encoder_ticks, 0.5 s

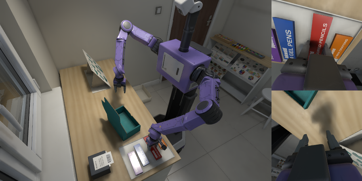R joints 129 37 28 116 -57 -55 15, 442 -218 902, 0 0 -100, 81 -59 0, 64. L joints 103 40 31 102 -77 -45 -28, 446 265 758, 0 0 -100, -100 9 0, 46. Torso joints 783. Base. Camera 812 597 1746, -39 -61 -69, -85 52 2
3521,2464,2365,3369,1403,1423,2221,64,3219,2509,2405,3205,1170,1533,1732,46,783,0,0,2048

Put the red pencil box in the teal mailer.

3518,2464,2365,3366,1402,1424,2219,64,3344,2509,2440,3284,1277,1413,1789,38,783,0,0,2048
